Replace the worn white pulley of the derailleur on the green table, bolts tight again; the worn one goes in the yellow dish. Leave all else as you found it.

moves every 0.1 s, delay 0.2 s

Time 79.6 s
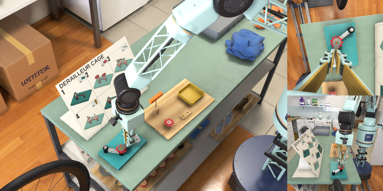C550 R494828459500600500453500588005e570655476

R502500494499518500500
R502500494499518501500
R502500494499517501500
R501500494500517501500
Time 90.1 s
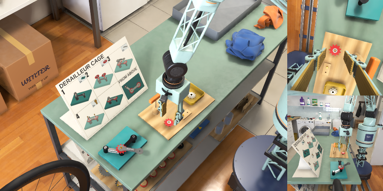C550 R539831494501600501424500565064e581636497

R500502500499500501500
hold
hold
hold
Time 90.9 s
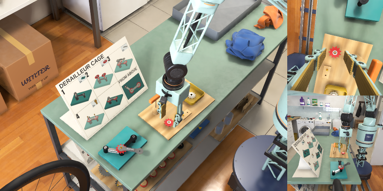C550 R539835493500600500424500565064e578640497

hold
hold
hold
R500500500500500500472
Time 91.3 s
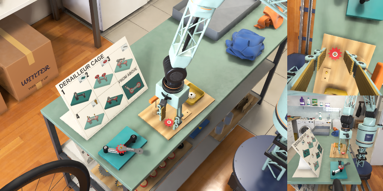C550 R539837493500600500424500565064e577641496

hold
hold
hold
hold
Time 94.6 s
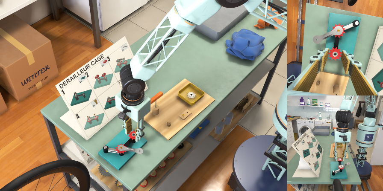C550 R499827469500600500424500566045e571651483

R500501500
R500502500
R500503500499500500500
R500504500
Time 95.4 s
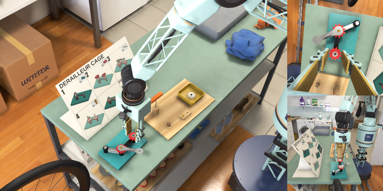C550 R498829469499600498424501566045e571652484

R500503500
R500505500500500500514
R500504500
hold
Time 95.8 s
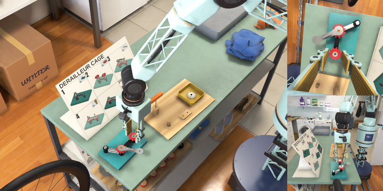C550 R499830469499600498424501566045e571652484

hold
hold
hold
R500489500
R500479499500502500460
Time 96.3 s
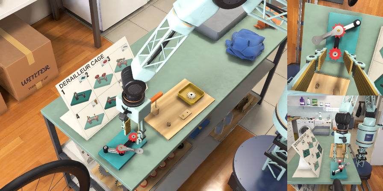C550 R499831469499600498424501566060e570653484

R499476493500513500460
R498483486501525500460
R497491481501532500500
R496495479501535500500
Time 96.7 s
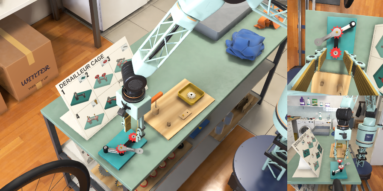C550 R498823467498600498434500575060e573648483

R496499479500536500500
R497502479499535501470
R497502481499532501500
R497503484499527501500
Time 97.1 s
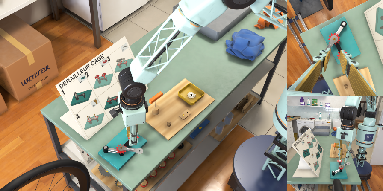C550 R497821458498600500482499598027e575648477

R498506489500518501500
R499508494500510501500
R499506498
R500503500
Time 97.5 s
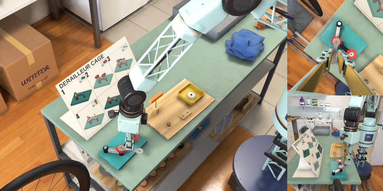C550 R495824452497600501518499598018e574651472

hold
hold
hold
R500505501
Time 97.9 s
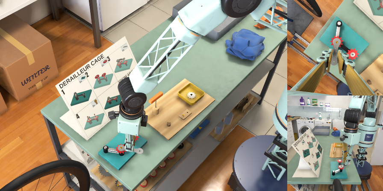C550 R495824452496600501519500598018e574651472

R500510501
R500511500500499500500
R500506500
R500503500
hold
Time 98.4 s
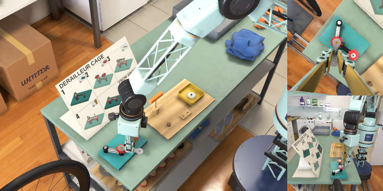C550 R495828452496600501518500598018e572653472

R500500500500500500482
hold
hold
hold
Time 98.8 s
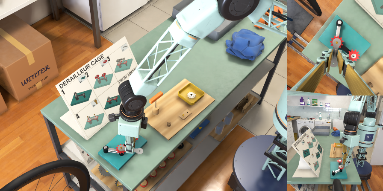C550 R495828452496600501518500598012e572654472

hold
hold
R500500502500496499500
R500499503499491498500
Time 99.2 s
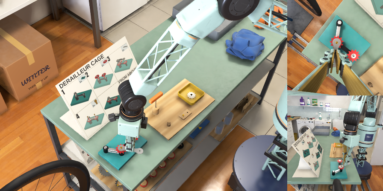C550 R495828452496600501518500598005e572654472

R500499504499488498500
R500499505500486497500
R499499505500485497500
R498499505500484497500
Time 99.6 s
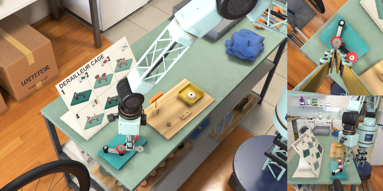C550 R496828454499600500500500600005e571654473

R499499506500484499500
R499500506500483500500
R498500506500482500500
R498500506501482500500
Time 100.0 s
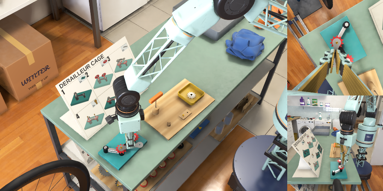C550 R495828457502600500475501597005e570655475

R498500506501483500500
R497500505500483500500
R496500505500483500500
R497500505500484500500
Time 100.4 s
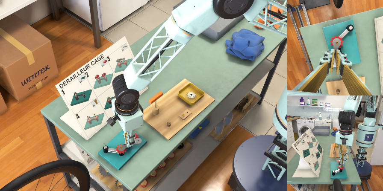C550 R494828459502600501450500587005e570656476

R497500504500485500500
R497500504500486500500
R497500503500488501500
R498500502500490501500
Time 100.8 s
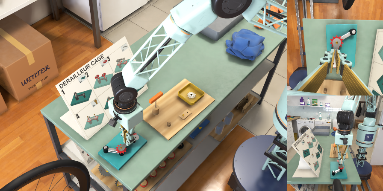C550 R493828461502600501433501574005e569656477

R499500501500494501500
R500501501499498501500
R500501501499500501500
hold
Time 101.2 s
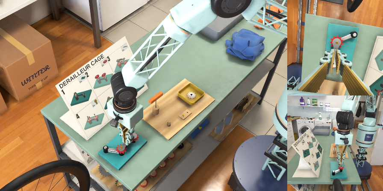C550 R492828462501600501424500565005e569656478

hold
hold
R500500499
R500500499500499500500
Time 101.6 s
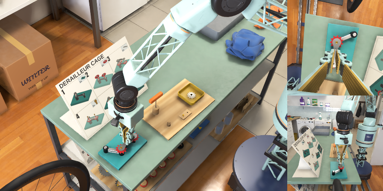C550 R492828462500600500424500565005e569656478

hold
R500500500500500500511
hold
hold
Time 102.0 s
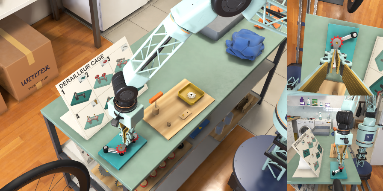C550 R492828462500600500424500565005e569656478

hold
hold
hold
R502490501
R506481504
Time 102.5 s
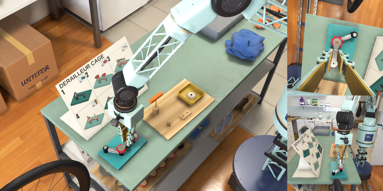C550 R492828462500600500424500565017e569656478

R519477513
R533483523500501500500
R540488528500502500500
R542493529500502499500
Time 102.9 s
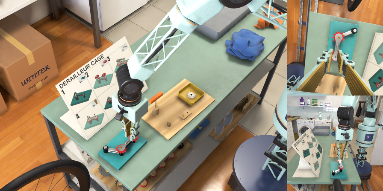C550 R498821465499600500424499565017e573649480

R542498529500502498500
R543499530500502498500
R543499530501502498500
R543500529501502498500
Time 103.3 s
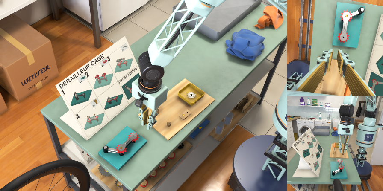C550 R518818479498600499426499568017e583634490

R543501529501502497500
R542500530501502497500
R543501530
R542503529501502498500
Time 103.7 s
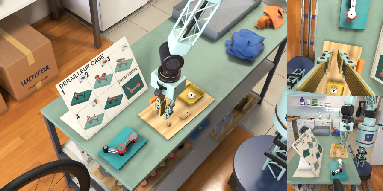C550 R535818490498600499428499570017e588628495

R540512527
R534522523501502498500
R522531515
R510534506
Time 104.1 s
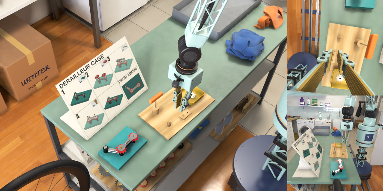C550 R553821502498600499430499571017e592624503

R502527501
R500516500
R501507501
R500504500
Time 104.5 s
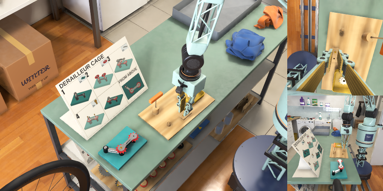C550 R557834505500600500431500572017e582634506

R500502500
hold
hold
hold
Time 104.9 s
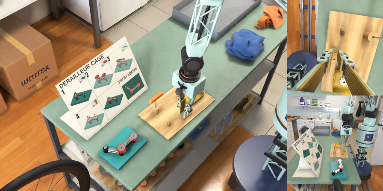C550 R557835505500600500430500572017e581635506

R500505500
R500510501499500501500
R500511501
R500507501
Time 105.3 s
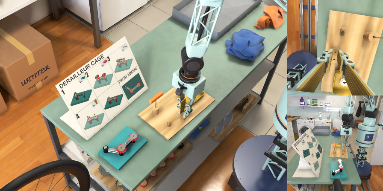C550 R557837505500600499431500572017e580637506

hold
R500501500
hold
hold
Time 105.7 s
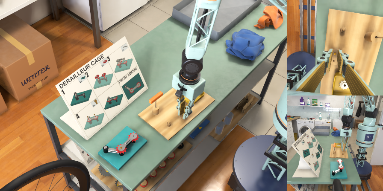C550 R557839505499600499431500572017e578639506

hold
R500499500500500500483
hold
R500500500
hold
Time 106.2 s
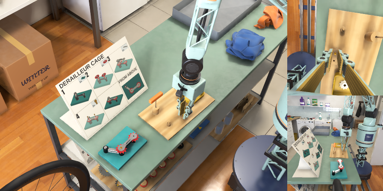C550 R557839505499600499430500572009e579639506

hold
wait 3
R499489500
R497476498500497500500
R488466492500487500500
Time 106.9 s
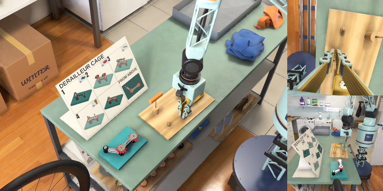C550 R557839505499600499431500572006e580637506

R476465485500476500500
R469473480501468499500
R465484478501463500500
R462494476500462500500
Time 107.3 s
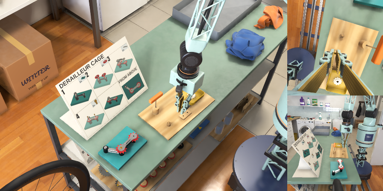C550 R550825501499600499415500552006e588628502

R463498476500462500500
R463500476499462501500
R463501476499462502500
R463500477499462502500
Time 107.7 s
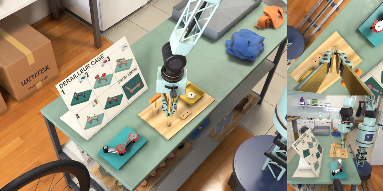C550 R534822491501600500400501497006e585632495

R463501477499462502500
R464501477499462502500
R464501476499462501500
R464501477499463501500
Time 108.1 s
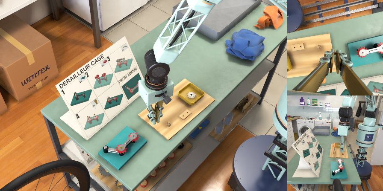C550 R518822482501600500418501442006e580639489

R466501478499465501500
R472502482499471502500
R479503487499479502500
R489504493499489502500
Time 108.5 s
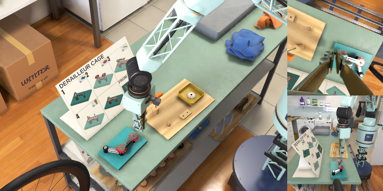C550 R504822473502600501456501410006e575645485

R496504498499496502500
R500505500
R501504500
hold
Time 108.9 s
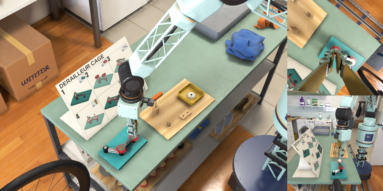C550 R498823469500600500475500403006e573649483

hold
hold
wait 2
R500501500
R500502500501500500500
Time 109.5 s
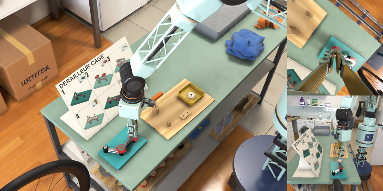C550 R498824469500600500475500403006e573649483

R500503500
R500504500
R500505500
R500504500
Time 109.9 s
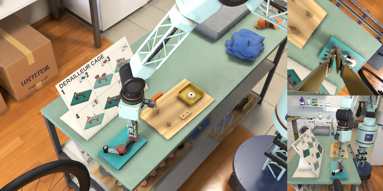C550 R498825469500600501475501403006e572650483

R500503500
hold
R500501500
hold
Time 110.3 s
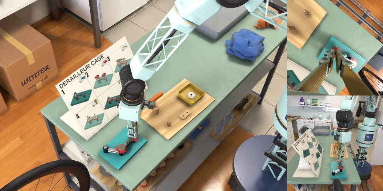C550 R498827469500600501475501403006e572651482

hold
R500501500
R500502500499503500500
R500502500499517500500
R500501500500532500500
R500501500500539500500
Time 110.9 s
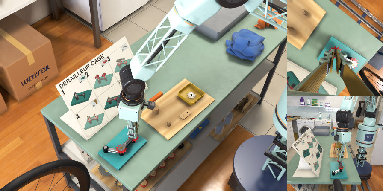C550 R498827469500600500470500405006e571651483

R500501500500540500500
R500501500500540500500
R500501500500540500500
R500501500500540500500
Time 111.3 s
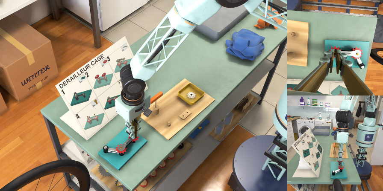C550 R498827469500600500418500443006e571651483

R500501500499539500500
R500501499500539500500
R499501500500540500500
R499501499500540500500
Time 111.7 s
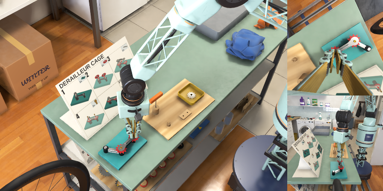C550 R499827469500600500400500500006e572651483

R499501500499539500500
R499501500499539500500
R499501500500540500500
R499501500500540500500
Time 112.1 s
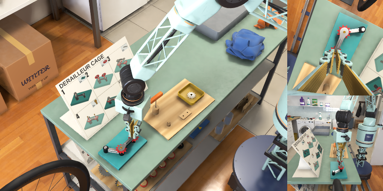C550 R499827469500600500414500551006e571651483

R499501500500539500500
R499501500500540500500
R499501500500540500500
R499501500500539501500
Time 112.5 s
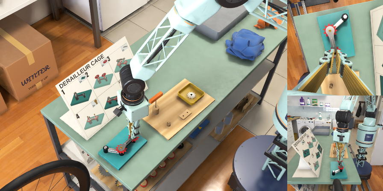C550 R499827469500600500459500591006e571651483

R499501500500539501500
R499501500500540500500
R499501500500540499500
R499501500500540500500
